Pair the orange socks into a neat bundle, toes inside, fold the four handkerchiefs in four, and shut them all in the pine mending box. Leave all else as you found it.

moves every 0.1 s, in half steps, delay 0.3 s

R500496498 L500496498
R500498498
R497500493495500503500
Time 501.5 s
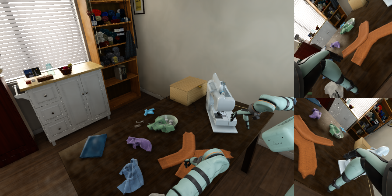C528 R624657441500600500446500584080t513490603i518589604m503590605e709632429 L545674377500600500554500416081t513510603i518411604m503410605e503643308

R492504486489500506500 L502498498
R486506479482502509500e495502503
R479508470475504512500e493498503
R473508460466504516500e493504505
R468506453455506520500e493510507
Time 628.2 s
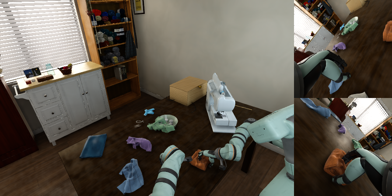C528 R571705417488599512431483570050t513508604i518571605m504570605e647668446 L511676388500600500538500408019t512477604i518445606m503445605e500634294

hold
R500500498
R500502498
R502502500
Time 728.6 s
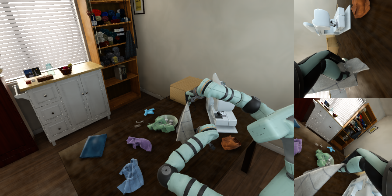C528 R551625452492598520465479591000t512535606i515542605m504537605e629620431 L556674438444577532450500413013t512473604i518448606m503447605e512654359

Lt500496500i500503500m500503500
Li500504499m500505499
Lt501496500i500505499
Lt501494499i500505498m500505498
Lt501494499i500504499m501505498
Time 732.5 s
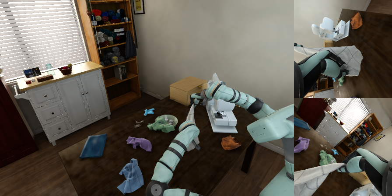C528 R559632454487597520448476582000t512535606i515542605m504537605e640628441 L540666423468591526438500422000t512467604i517456604m504457603e500650340

R518514499500488500500 L470454498490508490500
R519514498500490500500 L471454503492508490500
R519514498500490502500 L475454505492506490500
R517512497502490502500 L478454510491504492500
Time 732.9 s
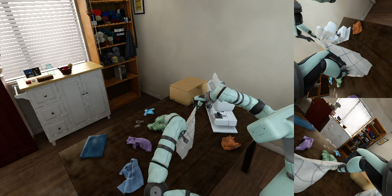C528 R563636454485597519440475576000t512535606i515542605m504537605e647634445 L532657421479596520432500427000t512467604i517456604m504457603e499646336

R515510497500492500500 L479456512491504494500
R513510496500492500500 L481458513493504495500
R511508496500492500500 L486462511495504495500
R509504496 L493476507
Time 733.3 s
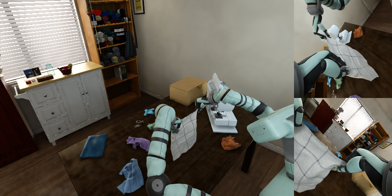C528 R566639454482597519435474571000t512535606i515542605m504537605e652638447 L526647423487598514428500430000t512467604i517456604m504457603e501641340

R505498497
hold
L501496496500500500500
hold
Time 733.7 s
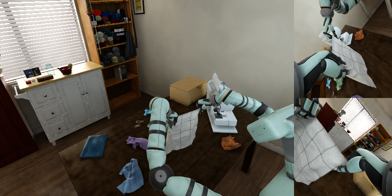C528 R568641454482597518432474569000t512535606i515542605m504537605e655640448 L523641425491599510427500432000t512467604i517456604m504456603e505636345

hold
hold
L502498498
hold
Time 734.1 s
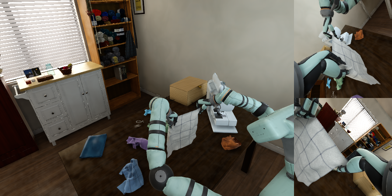C528 R568641454482597518432474569000t512535606i515542605m504537605e655640448 L523641425491599510427500432000t512467604i517456604m504456603e505636345

hold
hold
hold
hold
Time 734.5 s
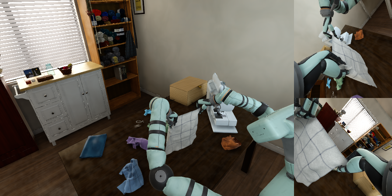C528 R568641454482597518432474569000t512535606i515542605m504537605e655640448 L523641425491599510427500432000t512467604i517456604m504456603e505636345

hold
hold
hold
hold
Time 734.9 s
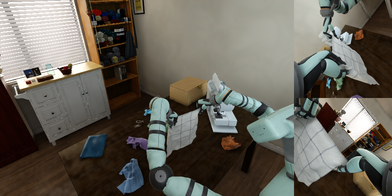C528 R568641454482597518432474569000t512535606i515542605m504537605e655640448 L523641425491599510427500432000t512467604i517456604m504456603e505636345

hold
hold
hold
hold
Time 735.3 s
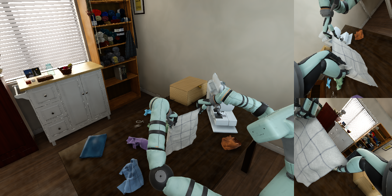C528 R568641454482597518432474569000t512535606i515542605m504537605e655640448 L523641425491599510427500432000t512467604i517456604m504456603e505636345

hold
R494502511 L494500511
R485506524 L485506524500502500500
R483510527 L482512529
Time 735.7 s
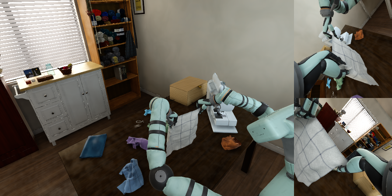C528 R568641454482597518432474569000t512535606i515542605m504537605e655640448 L523641425491599510427500432000t512467604i517456604m504456603e505636345

R484514528 L483514527
R485516526 L485514524502502502500
R485518524 L486518522502504502500
R488522522 L486522520
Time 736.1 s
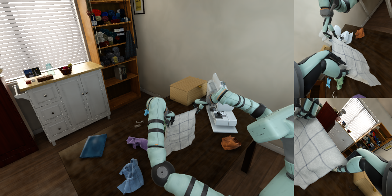C528 R565644459482597518432475569000t512535606i515542605m504537605e653642448 L520644430491599510426500433000t512467604i517456604m504456603e507636349

R490528518 L488526520500502500500
R491534517498500500500 L491534517498506498500
R493538515496500497500 L493540513496508497500
R499538506497500495500 L497540504496510497500
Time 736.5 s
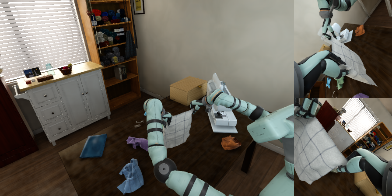C528 R561649465482597518432475569000t512535606i515542605m504537605e651646448 L516649436491599510424500434000t512467604i517456604m504456603e509638354

R507536495495500495500 L503536493496512497500
R517532477 L515532476496514497500
R525530466497500495500 L525528464496514497500
R528528463497500495500 L526528460496514499500
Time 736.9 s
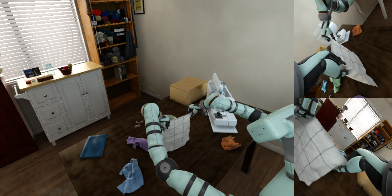C528 R560658467485598515431479569000t512535606i515542605m504537605e650651448 L515658438494599508420500440000t512467604i517456604m504456603e511642357

R528528463496500497500 L526528462496514499500
R527528467494500497500 L523528464496516497500
R525528468 L523530466496516497500
R523528468497500495500 L523530466496514497500
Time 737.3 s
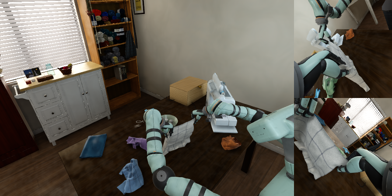C528 R565666460487598513431482570000t512535606i515542605m504537605e655654449 L519665431496600506414499449000t512467604i517456604m504456603e507648353

R523528468 L523528466496514497500
R523526468496500497500 L521526465496514497500
R523524468496500497500 L523524468496514497500
R524524470496500497500 L522524470498512500500
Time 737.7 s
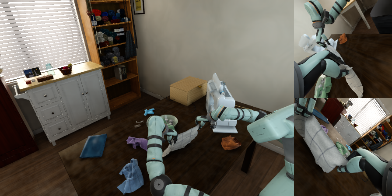C528 R570673453489599511430485570000t512535606i515542605m504537605e659657450 L524673424498600505409500459000t512467604i517456604m504456603e504654347

R522524472 L520524469498512500500
R520520471498500498500 L520520471496512499500
R520520471497500495500 L520518471496510499500
R519518473 L519518473498510498500
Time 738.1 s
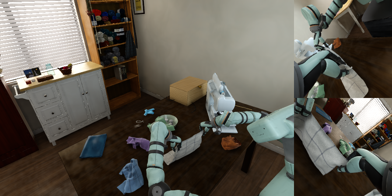C528 R575679446491599509430487571000t512535606i515542605m504537605e663659450 L529679417499600503405500468000t512467604i517456604m504456603e502658343

R519516475 L517516475498510498500
R517514477498500498500 L515516476496510499500
R514512478 L514514478498508500500
R511506486 L511506486
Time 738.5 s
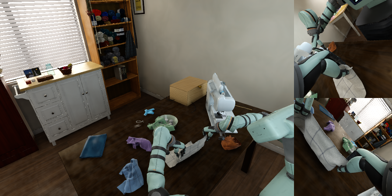C528 R579684440492599507430489571000t512535606i515542605m504537605e665660450 L533684411500600502403500477000t512467604i517456604m504457603e501662339

R505500495498498500500 L505500495500502500500
hold
hold
hold
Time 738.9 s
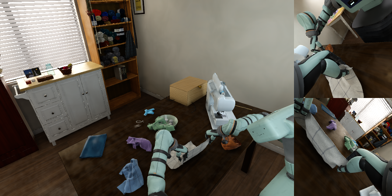C528 R581687437493600507430491571000t512535606i515542605m504537605e666661450 L535687407500600501402500481000t512467604i517456604m504456603e500664337

hold
R500496498
hold
R500496498
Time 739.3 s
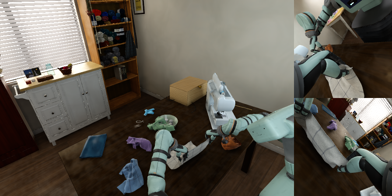C528 R581687437493600506430491570000t512535606i515542605m504537605e666661450 L535687407500600500402500481000t512467604i517456604m504456603e500664337

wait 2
R497500504498500498500 L495500505500502502500
R492504511497500495500 L489504514500506502500
R489508516495500495500 L486506520500508502500
R486508518495500495500 L486506522499508504500
R486508520495502495500 L485508524499508504500
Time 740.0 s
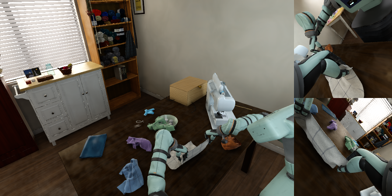C528 R581687437494600505429492570000t512535606i515542605m504537605e666661450 L534687408499600500402499482000t512467604i517456604m504457603e500664338

R486508522495500495500 L483508525501508504500
R483510523495500495500 L481510525501508504500
R483512525495500495500 L481512527501508504500
R483512525495500495500 L480512529501508506500
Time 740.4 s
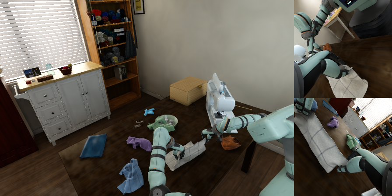C528 R577689442499600501430498571000t512535606i515542605m504537605e663663450 L531689413498600499401498488000t512467604i517457604m504457603e503663344

R483512525495500495500 L481512527501508506500
R483514523495500495500 L483514525499508504500
R484516521495500495500 L485516524499506504500
R486518520495500495500 L486518520501506504500
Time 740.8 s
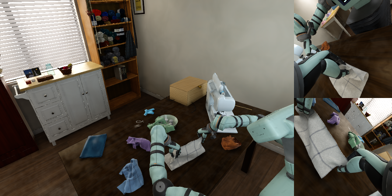C528 R573693447503600496430505571000t512535606i515542605m504537605e660664449 L526693420495600500400495495000t512467604i517457604m504457603e507663351

R489520516497500495500 L486520518
R491522515496500497500 L489520516502504502500
R491522513496500497500 L491520513502504502500
R492520511496500497500 L492520511502504502500
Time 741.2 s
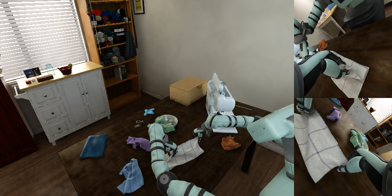C528 R570697453508599491430512570000t512535606i515542605m504537605e656666448 L522697425493600499400493500000t512467604i517457604m504457603e511663358

R494518509496500497500 L493518507
R497510504 L498508502
L502500498
hold
